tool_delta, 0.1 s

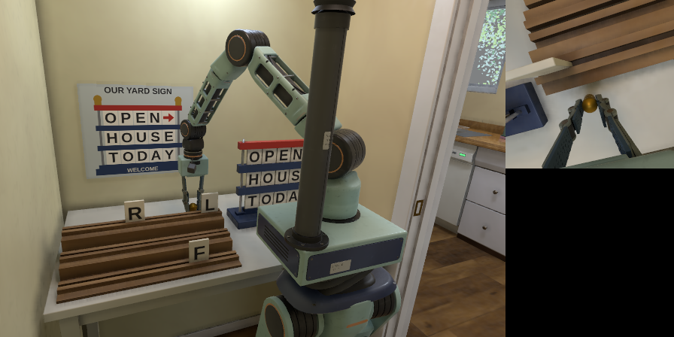R -189 489 1082, 0 100 1, -93 0 -38, 30. Base. Camera 572, 2 30 95, 100 -6 0

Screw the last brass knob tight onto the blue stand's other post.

R503490463499501470470 B500500500
